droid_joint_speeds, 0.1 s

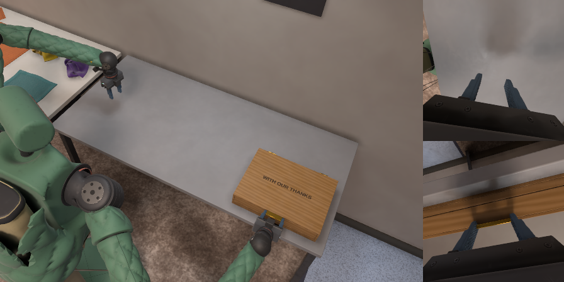R joints 113 134 -120 116 -88 23 -24, 423 -809 876, 90 -5 -44, 5 100 0, 70. L joints 113 42 -118 115 -80 72 -33, 690 155 962, 0 0 -100, 98 -18 0, 50. Torso joints 624. Base. Camera -353 -814 2258, 58 23 -78, 42 -91 4

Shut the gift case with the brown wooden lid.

[-0.02, 0.00, 0.02, 0.01, -0.01, -0.01, 0.02, 0.18, 0.00, 0.00, 0.00, 0.00, 0.00, 0.00, 0.00, 0.55, 0.001, 0.000, 0.000, 0.00]
